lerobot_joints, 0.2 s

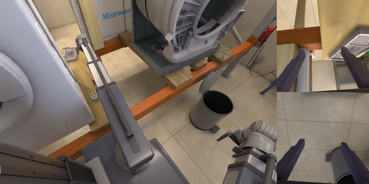R joints -15 30 2 0 -90 17, 468 -61 554, 0 0 -100, 5 100 0, 80. L joints 84 166 170 -7 -49 9, 129 1058 611, -1 66 -75, -100 0 2, 80. Torso joints 303. Camera 1 63 1245, 34 50 -80, 83 -56 0
{"right_j1.pos": -14.6, "right_j2.pos": 29.5, "right_j3.pos": 2.3, "right_j4.pos": -0.1, "right_j5.pos": -90.0, "right_j6.pos": 17.4, "right_grip.pos": 100, "left_j1.pos": 83.6, "left_j2.pos": 165.6, "left_j3.pos": 170.2, "left_j4.pos": -6.6, "left_j5.pos": -49.3, "left_j6.pos": 8.5, "left_grip.pos": 100, "t1.pos": 302.8}

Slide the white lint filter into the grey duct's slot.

{"right_j1.pos": -14.7, "right_j2.pos": 29.6, "right_j3.pos": 2.4, "right_j4.pos": -0.1, "right_j5.pos": -90.0, "right_j6.pos": 17.4, "right_grip.pos": 100, "left_j1.pos": 86.1, "left_j2.pos": 179.9, "left_j3.pos": 184.5, "left_j4.pos": -8.7, "left_j5.pos": -46.4, "left_j6.pos": 11.8, "left_grip.pos": 100, "t1.pos": 302.8}
